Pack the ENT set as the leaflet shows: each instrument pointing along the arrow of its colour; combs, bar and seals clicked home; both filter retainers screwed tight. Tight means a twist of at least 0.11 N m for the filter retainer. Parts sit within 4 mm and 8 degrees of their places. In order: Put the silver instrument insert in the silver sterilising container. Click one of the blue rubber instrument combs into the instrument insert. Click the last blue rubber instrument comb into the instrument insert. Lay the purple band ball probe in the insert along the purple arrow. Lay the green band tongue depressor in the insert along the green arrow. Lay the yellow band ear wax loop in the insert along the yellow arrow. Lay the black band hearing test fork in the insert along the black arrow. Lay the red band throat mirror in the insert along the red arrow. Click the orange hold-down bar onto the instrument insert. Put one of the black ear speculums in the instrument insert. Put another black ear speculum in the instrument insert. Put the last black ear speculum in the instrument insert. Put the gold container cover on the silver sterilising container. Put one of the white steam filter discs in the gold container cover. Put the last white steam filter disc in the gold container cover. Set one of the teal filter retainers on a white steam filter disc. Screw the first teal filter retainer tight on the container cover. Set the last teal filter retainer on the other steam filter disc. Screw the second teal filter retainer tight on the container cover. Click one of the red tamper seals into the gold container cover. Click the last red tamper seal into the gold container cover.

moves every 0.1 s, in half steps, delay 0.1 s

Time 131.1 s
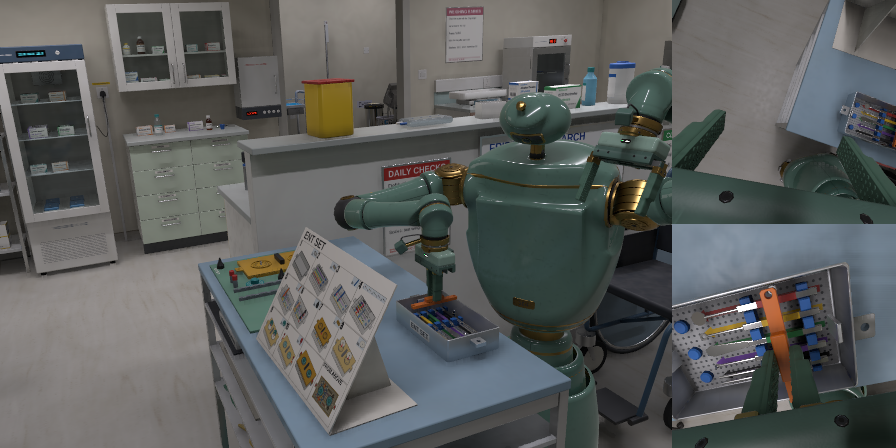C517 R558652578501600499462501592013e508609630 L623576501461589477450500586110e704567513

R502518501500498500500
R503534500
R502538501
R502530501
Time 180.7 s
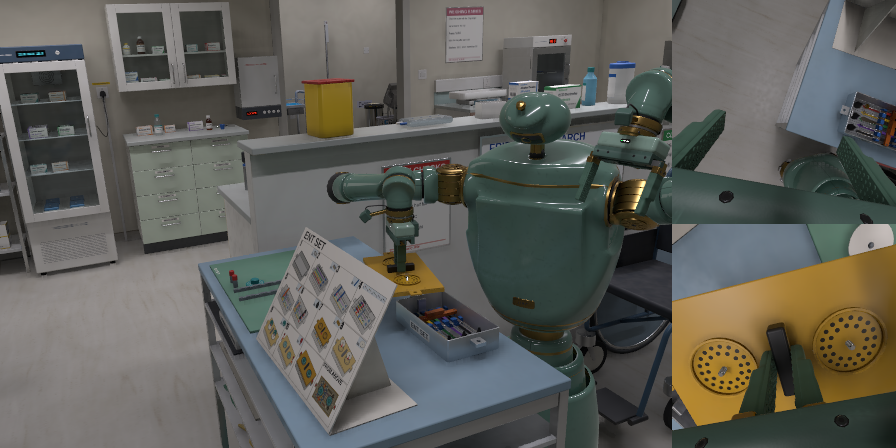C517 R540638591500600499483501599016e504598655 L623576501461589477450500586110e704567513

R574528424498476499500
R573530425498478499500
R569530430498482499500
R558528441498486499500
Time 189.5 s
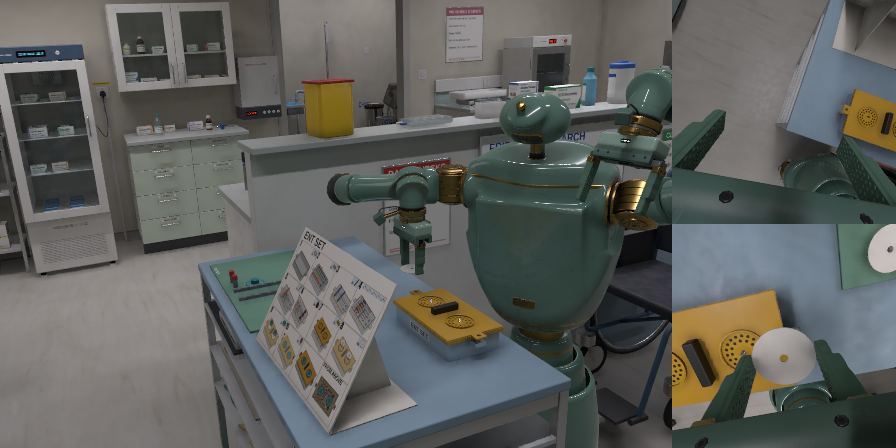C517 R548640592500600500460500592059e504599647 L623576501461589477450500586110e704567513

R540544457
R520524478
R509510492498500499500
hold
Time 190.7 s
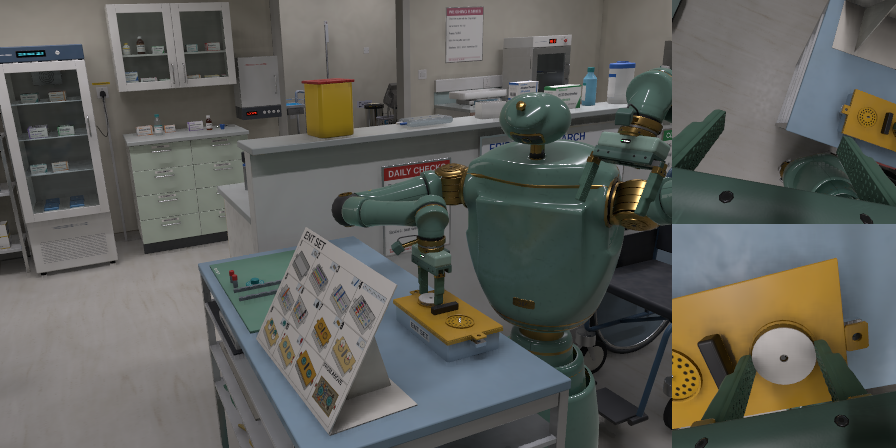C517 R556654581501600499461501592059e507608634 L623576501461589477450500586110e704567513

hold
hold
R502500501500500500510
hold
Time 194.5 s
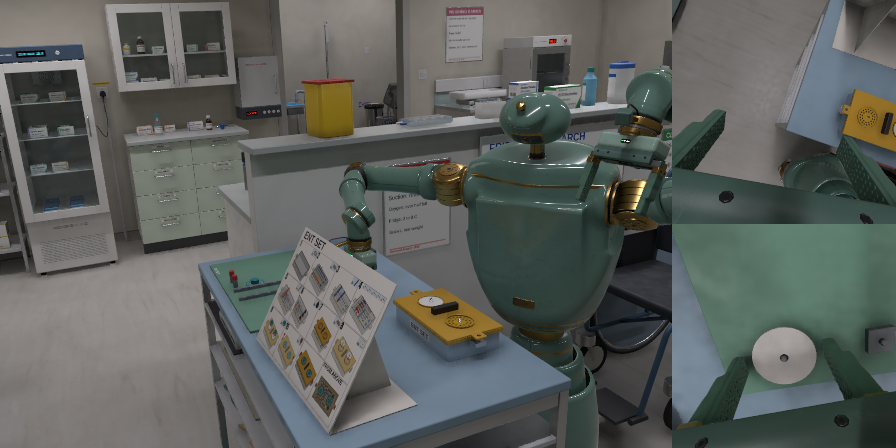C517 R514667624500600498457501590074e517600697 L623576501461589477450500586110e704567513

hold
hold
R502500501
R502500501500500500494
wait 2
R500472500
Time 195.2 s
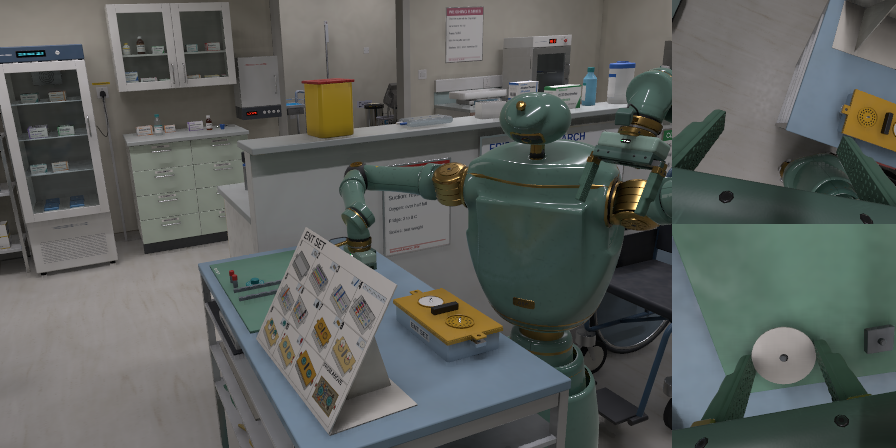C517 R514667625500600498457501590059e517600697 L623576501461589477450500586110e704567513

R501442498
R508410491
R518398478
R541420446
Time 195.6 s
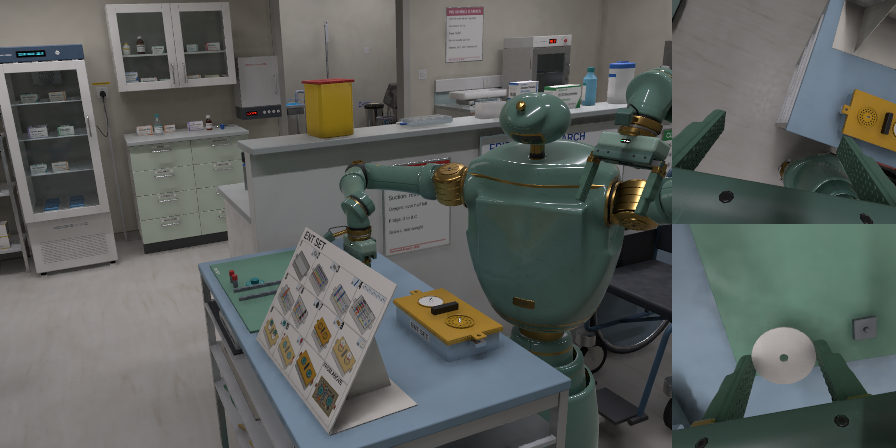C517 R514656624499600498457502590059e517598697 L623576501461589477450500586110e704567513

R564454415501502498500e448516399
R579484396e446516369
R582496392500502500500
R584504393
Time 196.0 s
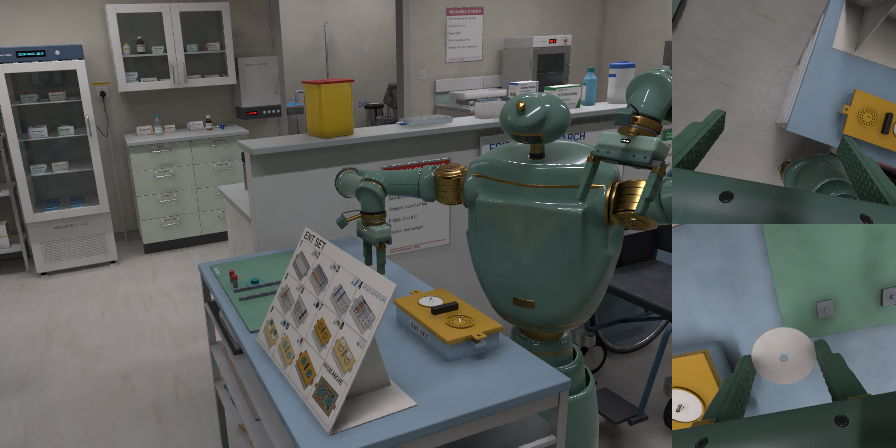C517 R526645609500600499458501591059e508601679 L623576501461589477450500586110e704567513

R584504393
R584504393498502499500
R584504393
R584504393497502500500
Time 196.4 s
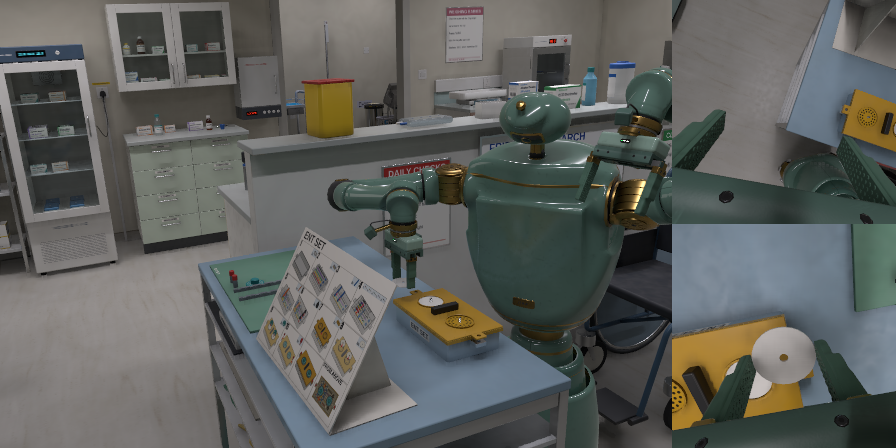C517 R542646587500600500459500591059e504602647 L623576501461589477450500586110e704567513

R584504396497502500500
R582506399
R575506404497502497500
R559510424
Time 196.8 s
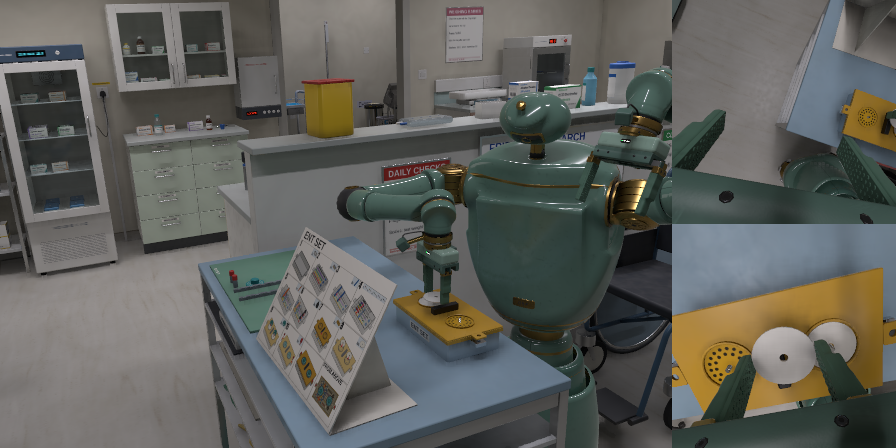C517 R559647565500600500460500592059e512601619 L623576501461589477450500586110e704567513

R541514449
R521512474
hold
hold
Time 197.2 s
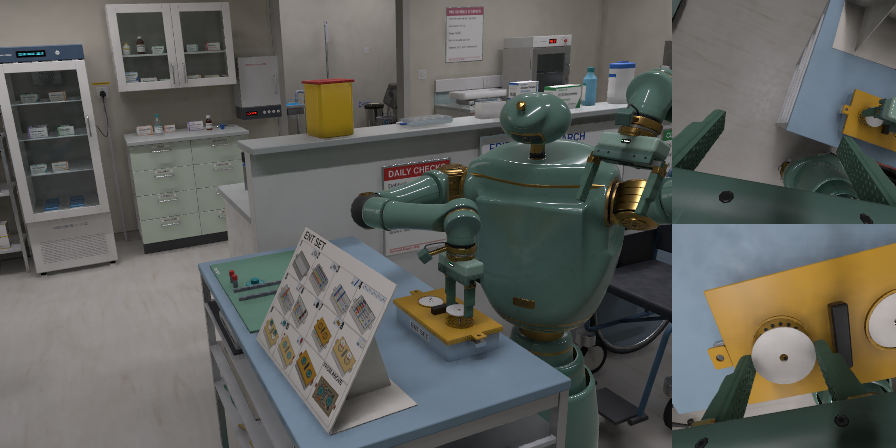C517 R569649553501600499461501592059e520602607 L623576501461589477450500586110e704567513

R499500502500500500500
R502502501
R502510501
R500518500e503520500
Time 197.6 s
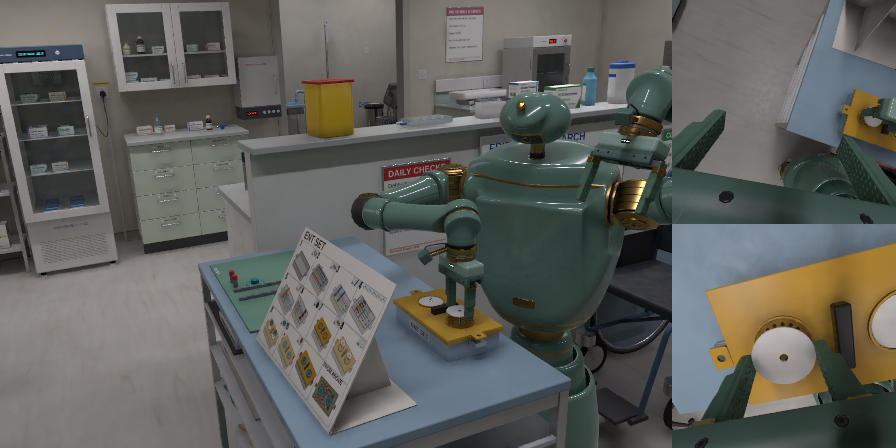C517 R569649553501600499461501592059e520602607 L623576501461589477450500586110e704567513

R499520502e502522501
R500516500499500502500e502518501
R502512501
R502508501
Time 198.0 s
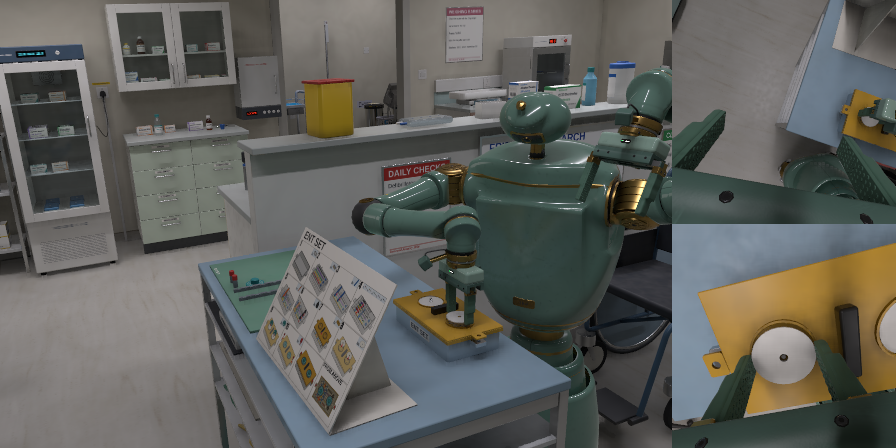C517 R568653553501600499461501592059e520606607 L623576501461589477450500586110e704567513

hold
hold
hold
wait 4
R500498503500500500510
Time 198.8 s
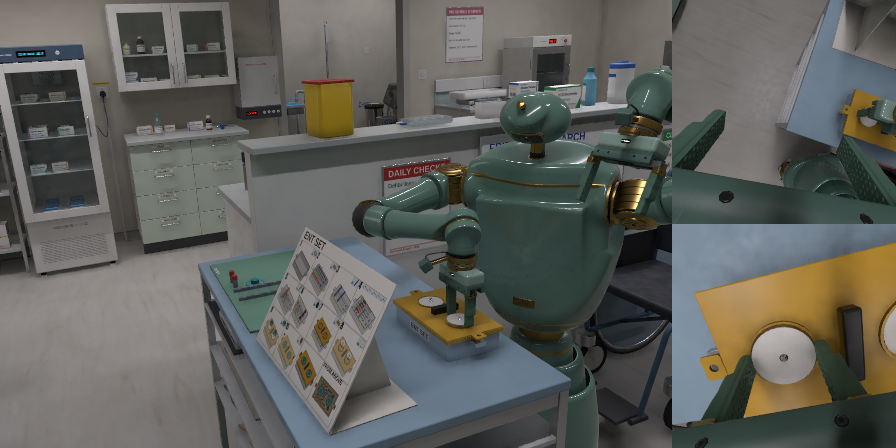C517 R569654553500600499461501592059e520607607 L623576501461589477450500586110e704567513

hold
hold
hold
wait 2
R500474500
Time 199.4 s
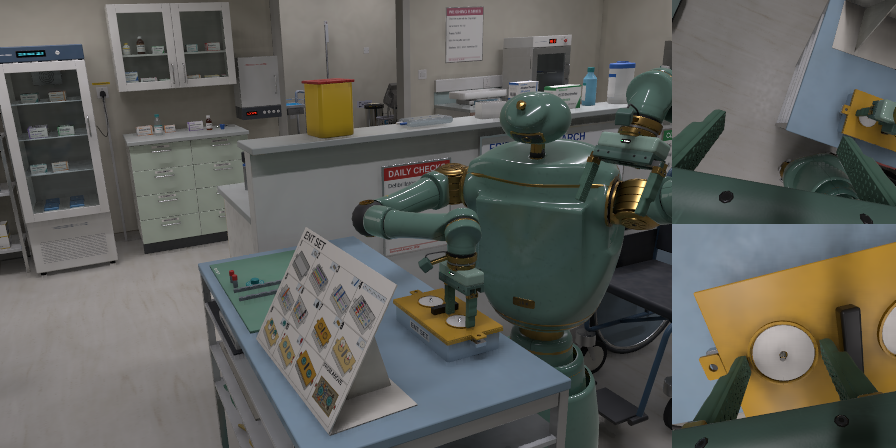C517 R569654553500600499461501592069e520607607 L623576501461589477450500586110e704567513

R495448506
R475436531500502500500
R451442558500504500473
R430458580501504498500
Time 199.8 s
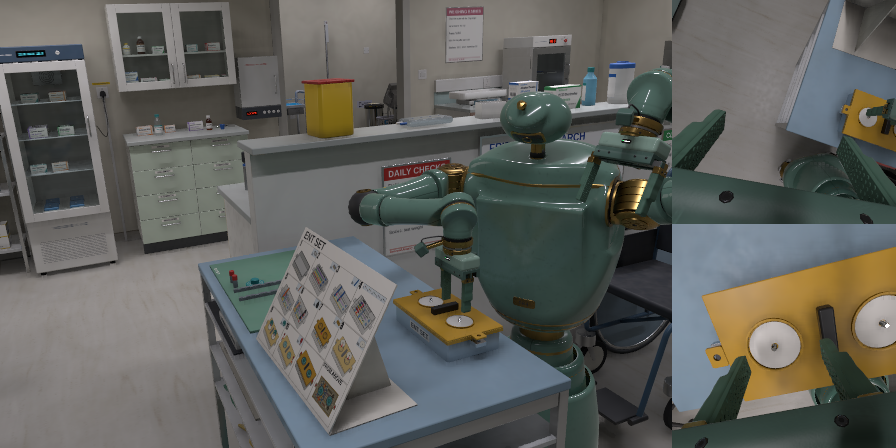C517 R565644557500600498461502592066e518600609 L624576500461589477450500586110e704567513

R420474592501504498500
R417486600503504500500
R417488600502504501500e461502628
R417490600502506501500e472508629
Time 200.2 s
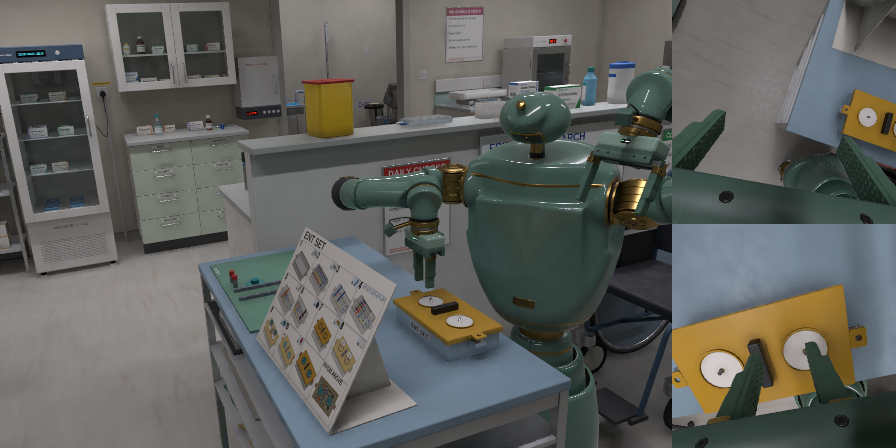C517 R549639576500600498464502593042e507596631 L623576501461589477450500586110e704567513

R415492599503506500500
R415494599503506500500
R417496600503506500500
R417498600502506501500
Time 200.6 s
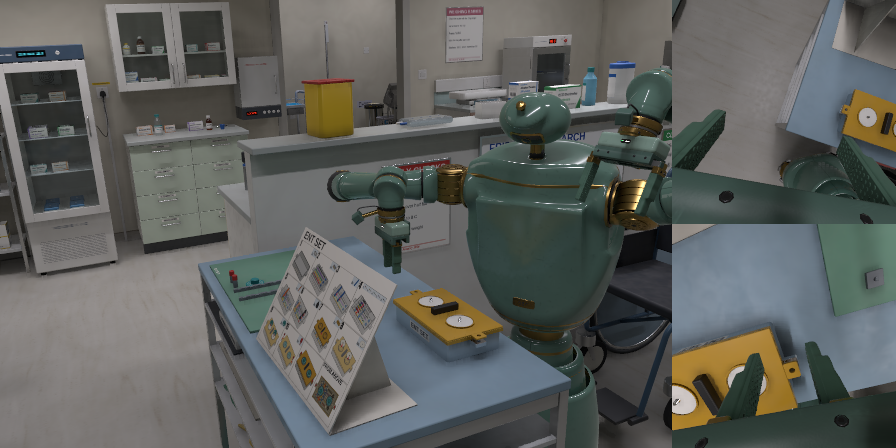C517 R532638596500600498468502595042e504597659 L623576501461589477450500586110e704567513

R415498601502506501500
R415502601503506500500
R415504601503506500500
R415506601502508501500
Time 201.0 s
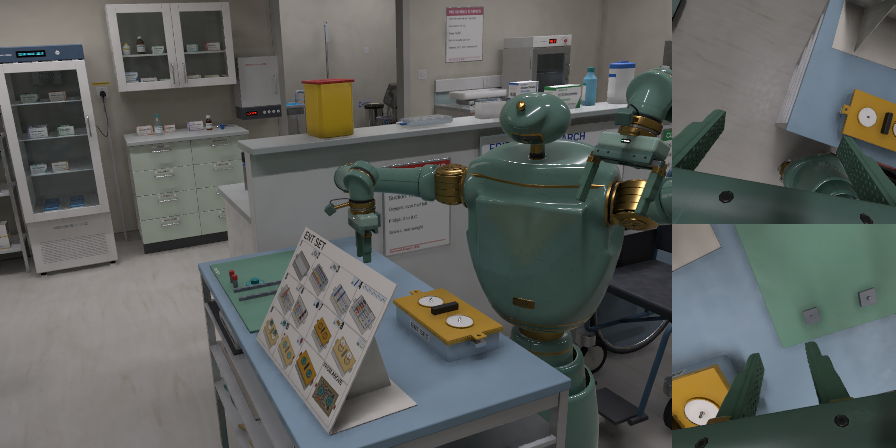C517 R514638616500600498472502596042e510598685 L623576501461589477450500586110e704567513

R415506601502508501500
R415508601502506501500
R417510600502506501500
R417512600e537498543
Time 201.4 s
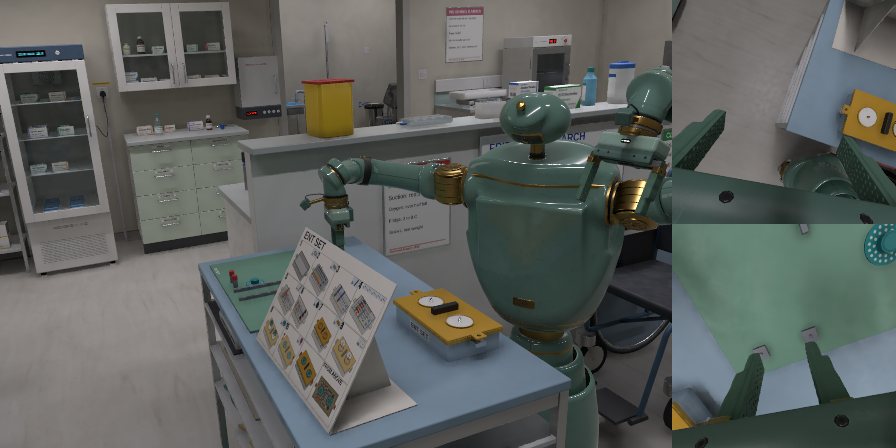C517 R497639637500600499476501597042e521596703 L623576501461589477450500586110e704567513

R417514600502504501500e530502532
R417516600500506500500e522504523
R418524598e516504515
R432544584500504503500e511508512
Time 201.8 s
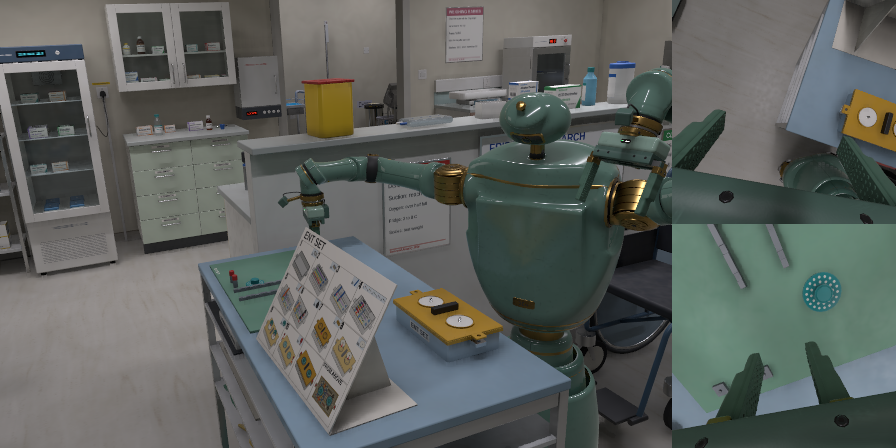C517 R480642657500600498480502598042e528596710 L623576501461589477450500586110e704567513

R447564565
R469566539
R488560518
R498536506
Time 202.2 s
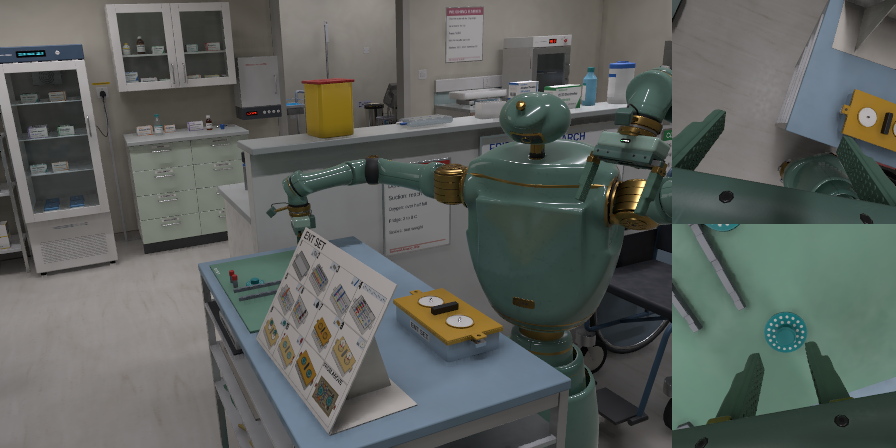C517 R470654668500600498481502598042e529597712 L623576501461589477450500586110e704567513

hold
hold
hold
R500518500
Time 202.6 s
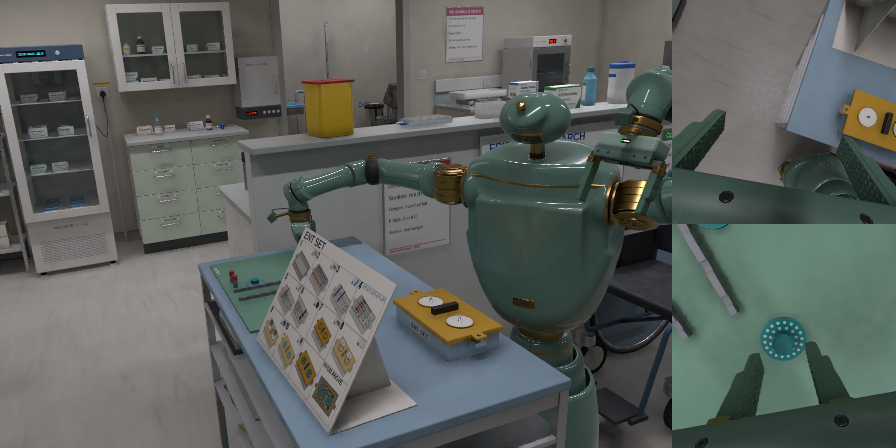C517 R470657668499600498481501598042e529598712 L623576501461589477450500586110e704567513

R500534500502502501500
R500536500
R500530500500500500500
R503522500
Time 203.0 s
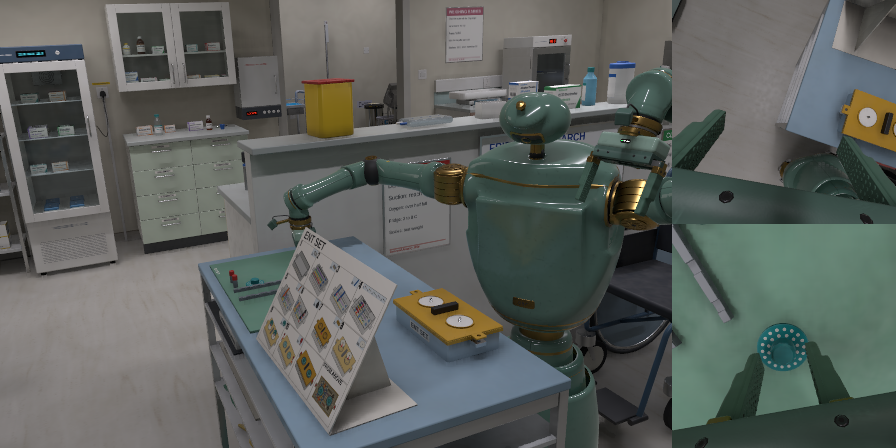C517 R470663668499600499482501598042e529598711 L623576501461589477450500586110e704567513

R502516501
hold
hold
hold
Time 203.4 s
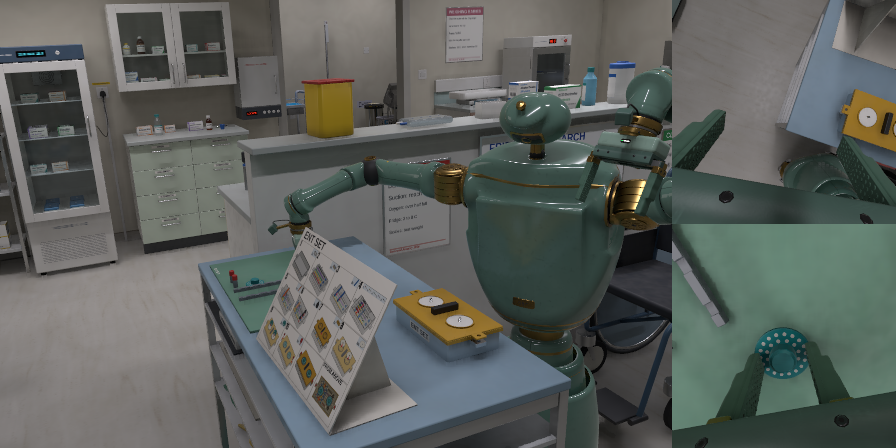C517 R470666668499600499482501598042e528598711 L623576501461589477450500586110e704567513

R500500500500500500474
hold
hold
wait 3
R501472498
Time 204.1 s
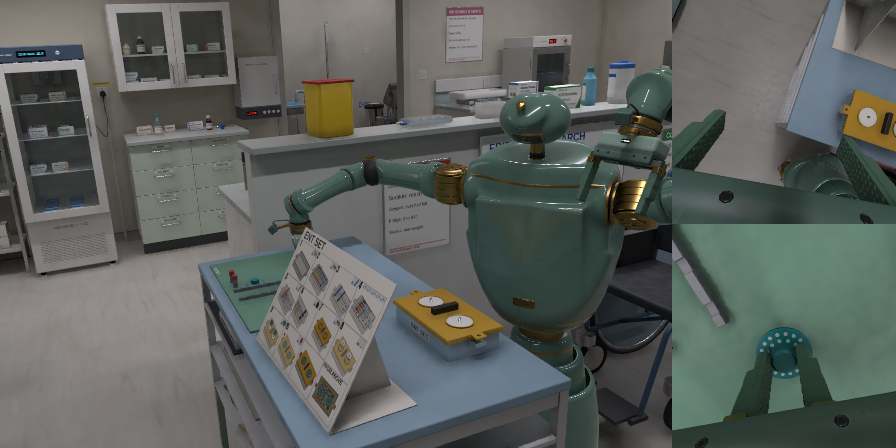C517 R470666668499600499482501598025e528598711 L623576501461589477450500586110e704567513

R501442498
R504410495500496500500e506496505
R512394489500492500500e503498503
R528396469501482498500e498498499
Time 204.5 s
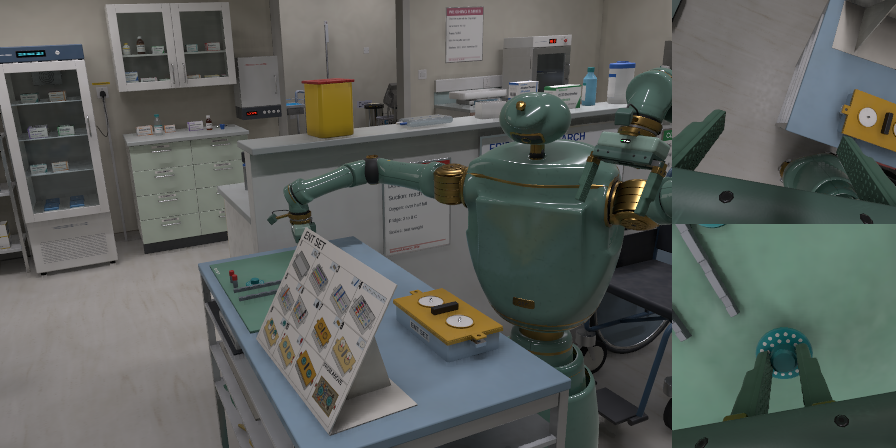C517 R471656667498600499481501598025e529597712 L623576501461589477450500586110e704567513

R545410444501472498500
R562436427501462498500
R571454416500458497500
R573466413500456497500
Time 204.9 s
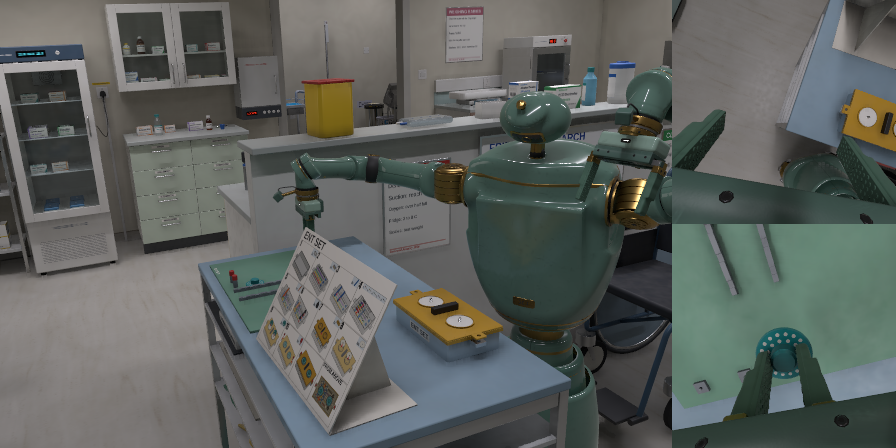C517 R479637658498600499463500593025e528596711 L623576501461589477450500586110e704567513

R573470413498454499500
R575474414498450499500
R574478415498450499500
R571482416500448497500
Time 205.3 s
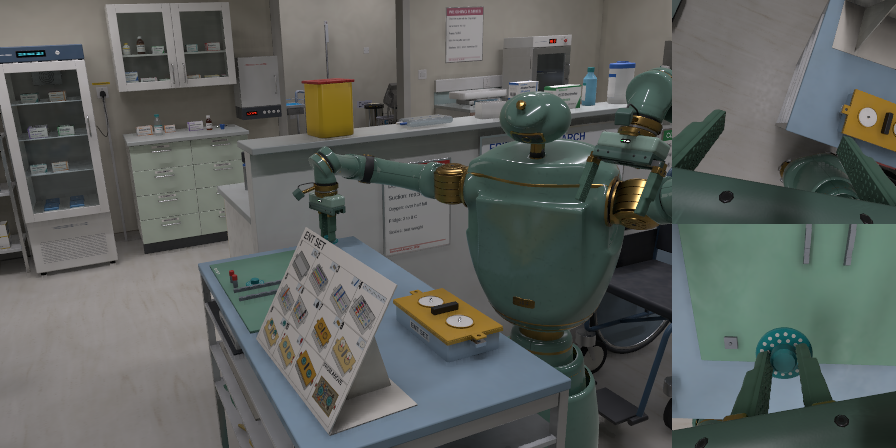C517 R494631640499600499435500576025e523595705 L623576501461589477450500586110e704567513

R571486416501446498500
R572488417500446500500
R572492417498446499500
R572494417498446499500e461502415
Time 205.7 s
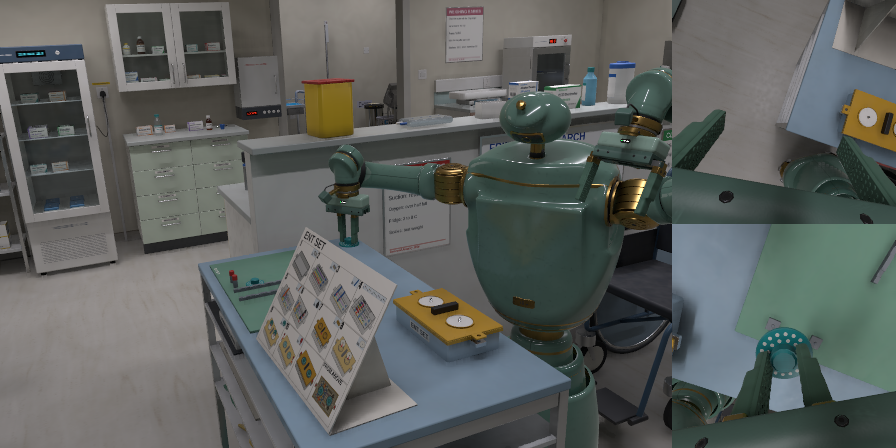C517 R509628623499600499411499546025e514596692 L623576501461589477450500586110e704567513

R572500417498446499500e466498408
R572502417498446499500
R571506419498446499500
R573510420500446500500
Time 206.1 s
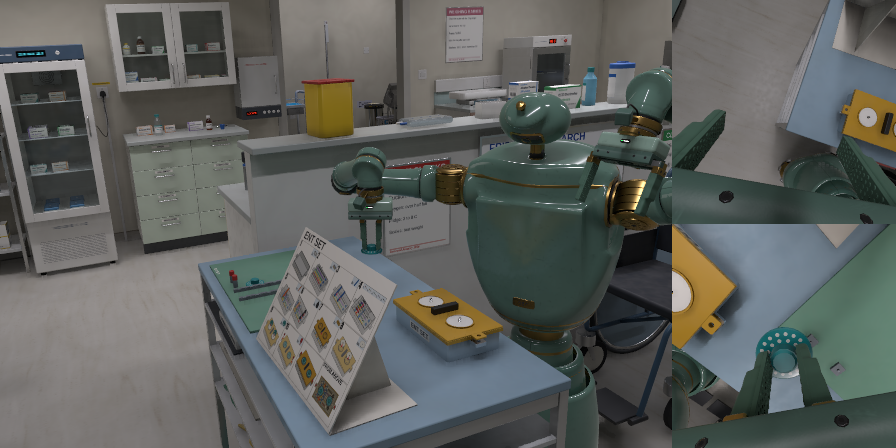C517 R523628605500600499400500509025e506596672 L623576501461589477450500586110e704567513

R572512417500446500500e492502388
R572516417498448499500e501504390
R572520417498450499500
R574526418498450499500
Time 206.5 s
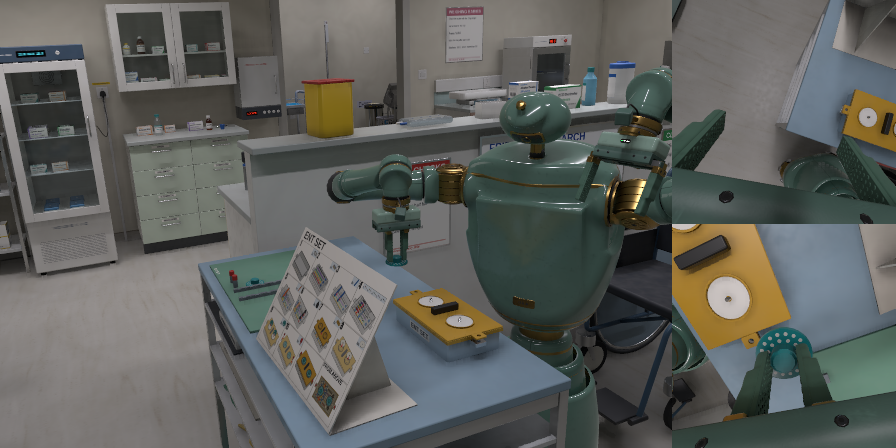C517 R538630588500600499404500471025e504597649 L623576501461589477450500586110e704567513

R575530417498452499500
R574532415498454499500
R574536415498458499500
R572540417498462499500
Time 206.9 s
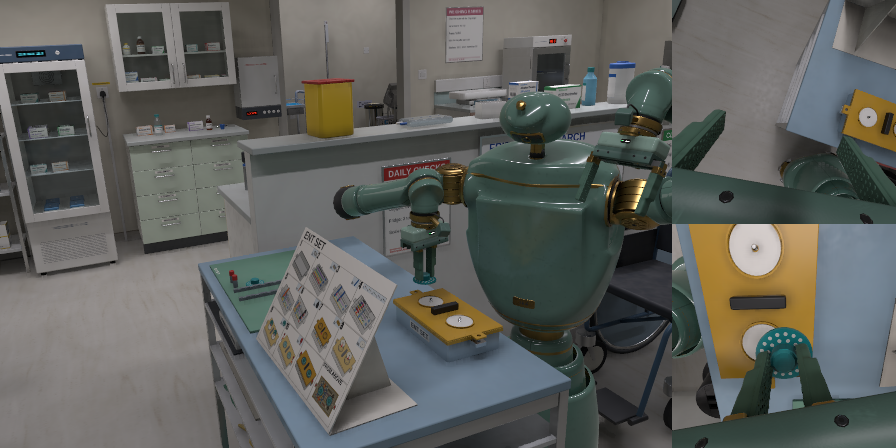C517 R553636571501600500420500440025e509603625 L623576501461589477450500586110e704567513

R567542423497466500500
R552542442497474500500e545534441
R536538462497484500500
R518522481498492499500
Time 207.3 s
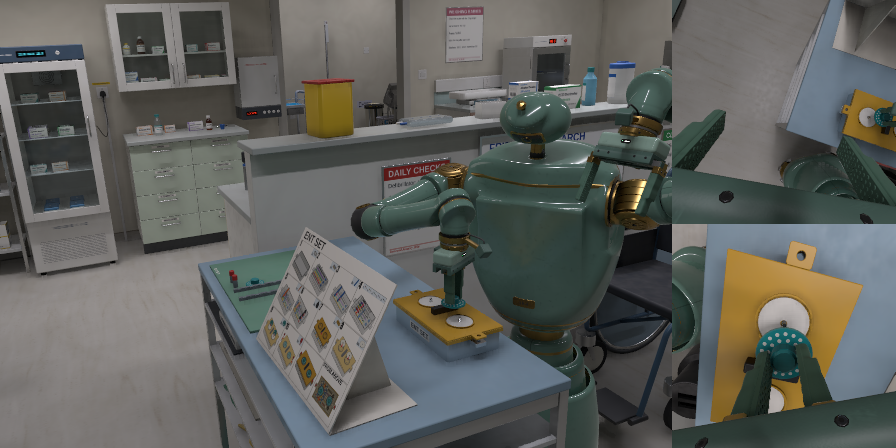C517 R566645556501600500437500422025e520610608 L623576500461589477450500586110e704567513

R505508494
hold
hold
R500510500
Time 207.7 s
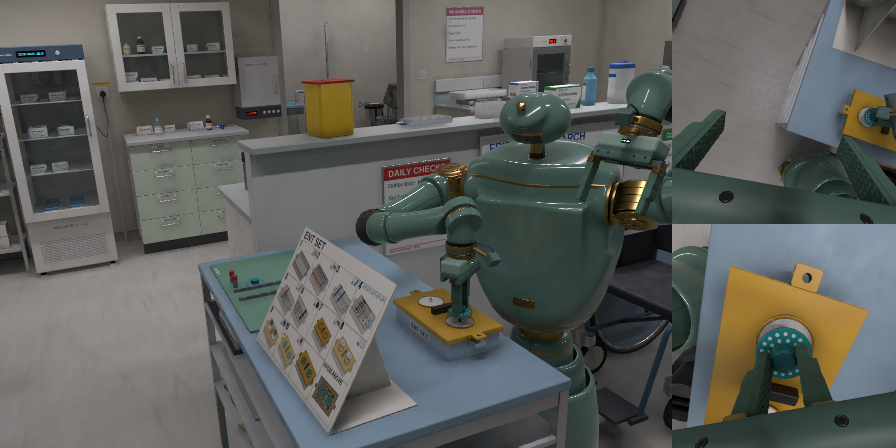C517 R569648553501600499440500420025e522613606 L623576501461589477450500586110e704567513

R500518500
R500520500499502502500
R499516502
R500514503
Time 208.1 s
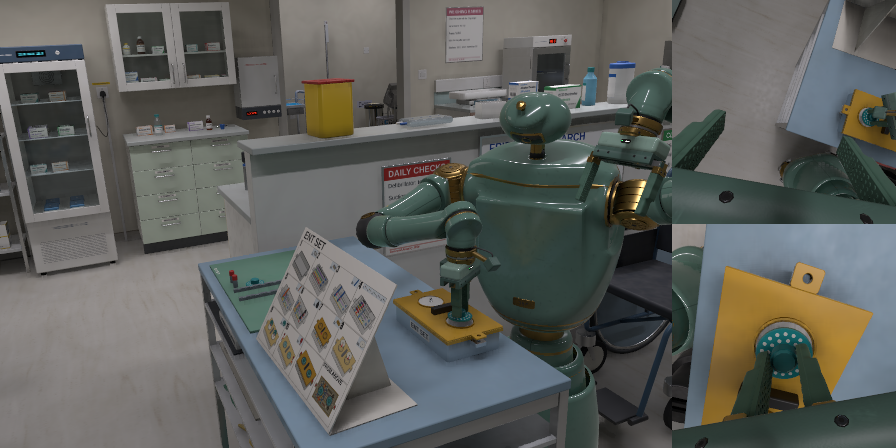C517 R569651553501600499440500420025e523616606 L623576501461589477450500586110e704567513

R502508501
R502504501
hold
hold
R500504500500528500500
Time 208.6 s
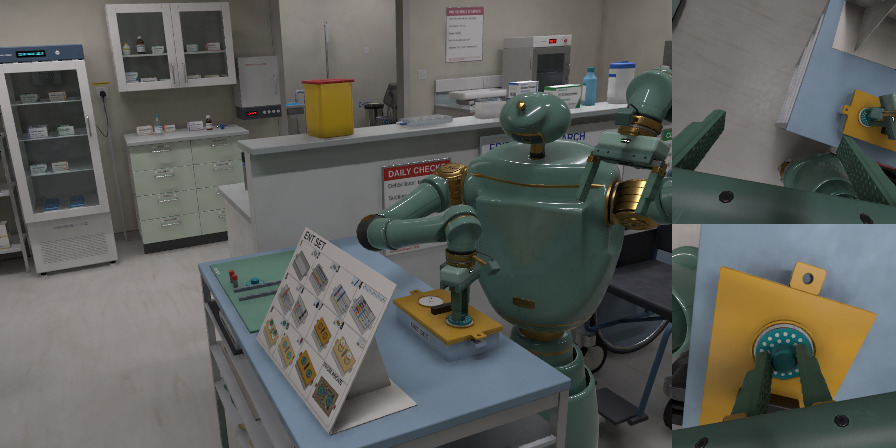C517 R568652553501600499439499421025e523617606 L623576501461589477450500586110e704567513

R500504500500560500500
R500504500500590500500
R500504500500608500500e490468502
R500502500500618500500
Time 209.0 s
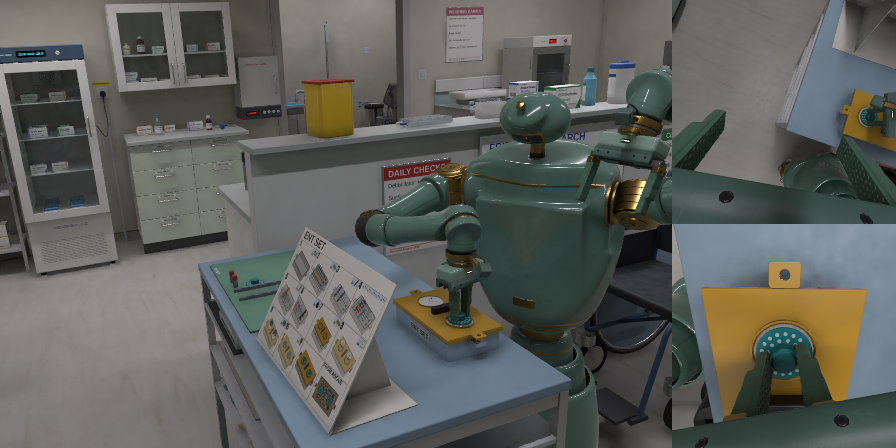C517 R568652553501600499414500448025e521613607 L623576501461589477450500586110e704567513

R497502500500620500500
R497502500500620500500
R497502500500618500500
R499502502500620500500e496466502
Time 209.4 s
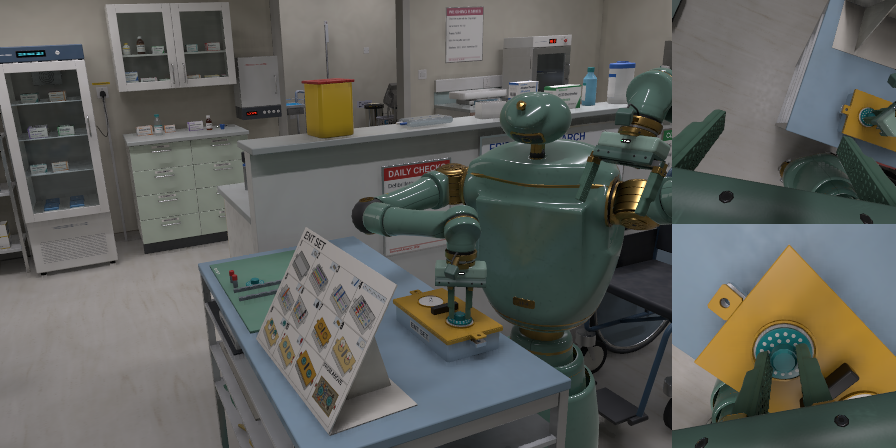C517 R568652553501600499405501530025e520604607 L624576501461589477450500586110e704567513

R499502502499620502500
R499502502499618502500
R499502502500618500500
R497502503500620500500
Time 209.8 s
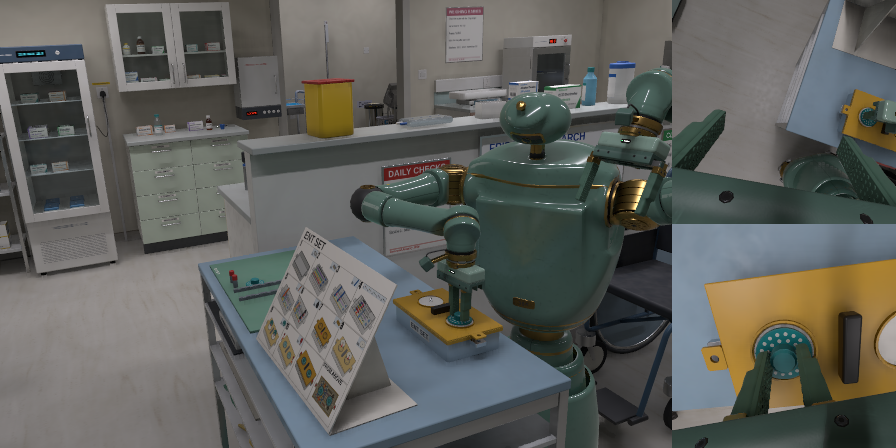C517 R568653553501600499460501592025e519596607 L623576501461589477450500586110e704567513

R497502503500620500500
R499502502500618500500
R499502502499618502500
R499502502499618502500
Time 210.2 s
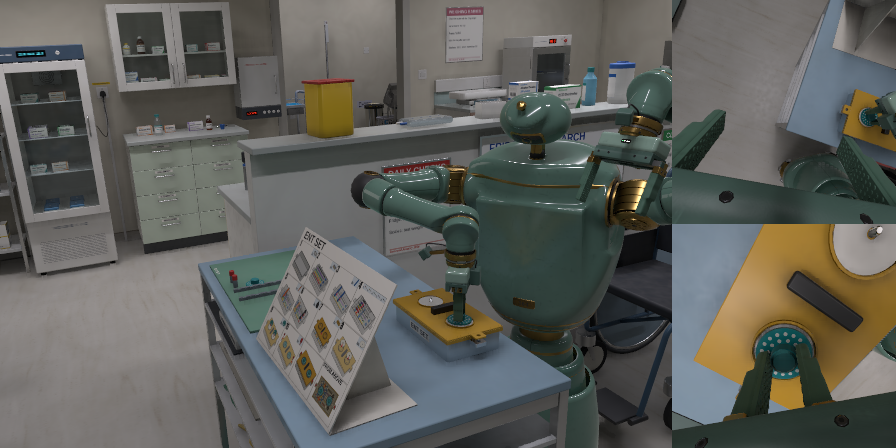C517 R569653553501600499544500590025e520587607 L624576501461589477450500586110e704567513

R500502503499618502500
R500502503500620500500
R500502503500620500500
R500502503499618502500
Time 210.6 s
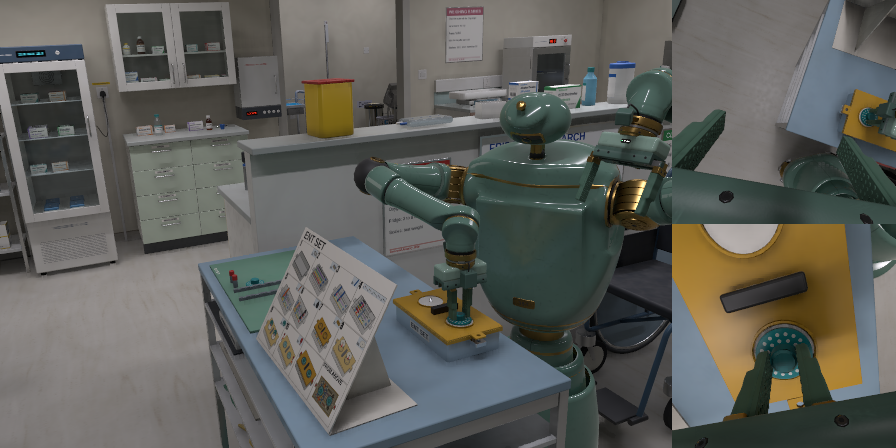C517 R569653553501600499597499525025e523578607 L623576501461589477450500586110e704567513

R502502501499618502500
R500502500500618500500
R500502500500618500500
R500502500500618500500
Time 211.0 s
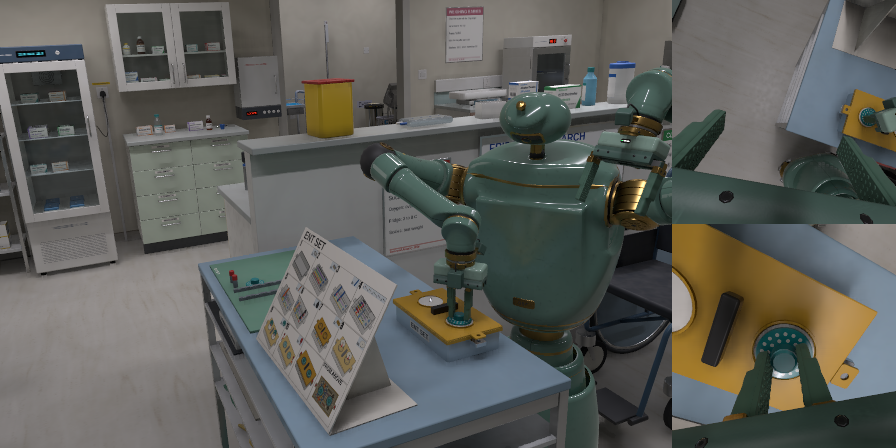C517 R569653553501600499582499443025e527569606 L623576501461589477450500586110e704567513

R500502500500618500500
R500502500499620502500
R500502500499616502500
R500502500499600502500
